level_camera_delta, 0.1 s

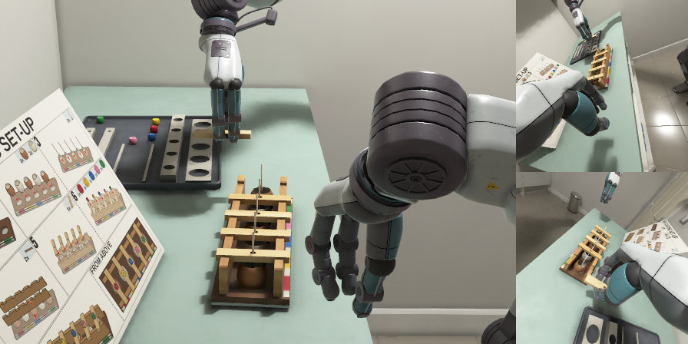R -50 427 1238, 0 100 0, -2 0 -100, 15, tips 21 40 153, 34 76 154, 9 76 154. L 111 418 678, 0 100 0, 40 0 -92, 20, tips 21 -38 153, 30 -78 155, 6 -78 154. Base. Camera 559, 1 38 92, 100 -2 0

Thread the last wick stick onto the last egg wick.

R533488461499501500485t501511497i499495498m500495498 L499499500500500500501t500500500i500500500m500500500 B500500500
